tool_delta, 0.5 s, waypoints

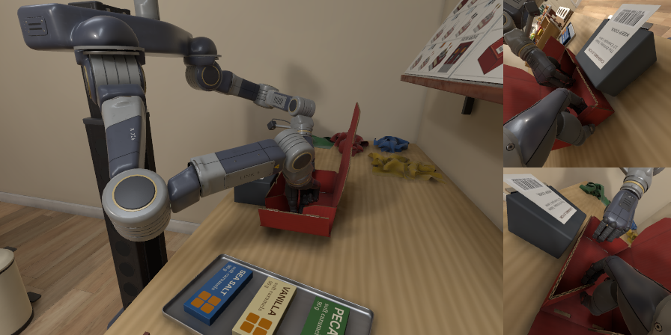R 115 363 651, 1 100 2, 39 -2 92, 14, tips 14 34 122, 23 62 124, 6 65 124, -9 40 65, -21 39 58. L 154 343 820, 21 98 6, 31 -12 94, 4, tips 15 -35 123, 22 -54 123, 6 -53 122, -11 -48 63, -21 -39 54. Base. Camera 378, 0 34 94, 100 1 0

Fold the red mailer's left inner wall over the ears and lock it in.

R500496514502500500509t501494502i501504501m500502501r500500500l500500501 L498502504528500494496t503474489i500504498m500502499r500502498l500499498 B500500500
